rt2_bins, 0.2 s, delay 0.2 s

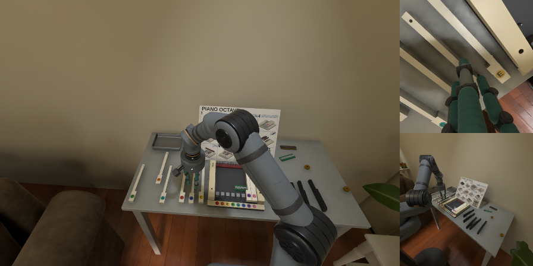R 505 245 54, 0 1 -100, 1 -100 -1, 33. Base. Camera 24 176 800, 74 6 -67, 8 -100 0

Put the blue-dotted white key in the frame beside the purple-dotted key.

0 128 128 124 128 128 128 190 128 128 128
